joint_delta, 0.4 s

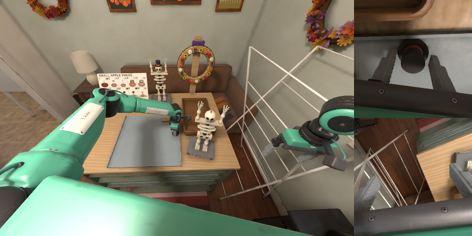R joints -23 123 19 136 107 -64 54, 389 -324 345, 0 0 -100, 0 100 0, 110. L joints 79 21 -114 73 -93 60 -35, 647 122 40, 1 0 -100, -100 0 -1, 51. Torso joints 730. Base. Head 11 47. Camera 134 14 746, 67 13 -73, 19 -98 0

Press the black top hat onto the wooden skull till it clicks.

L486494496486490487501500 B500500500 E500500
